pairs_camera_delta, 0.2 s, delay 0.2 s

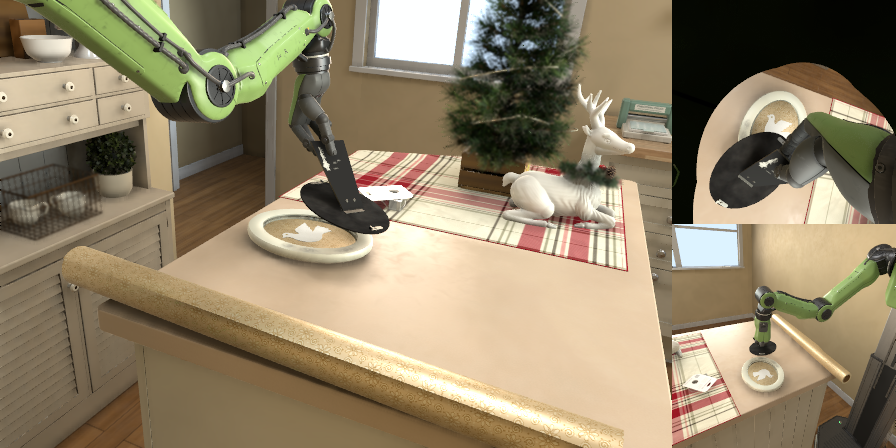R -15 -126 976, 50 86 -10, -52 40 75, 0, tips 16 38 124, 22 50 125, 7 50 124, -10 44 56. Camera 443, 5 -92 -39

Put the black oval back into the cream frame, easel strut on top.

position x=-59 y=-8 z=+38 rotation rx=+6.9 ry=-14.3 rz=-5.7 thumb thumb_x=+1 thumb_y=+20 thumb_z=-8 index index_x=-2 index_y=-11 index_z=-5 middle middle_x=-1 middle_y=-7 middle_z=-4 ring ring_x=+0 ring_y=+0 ring_z=+0
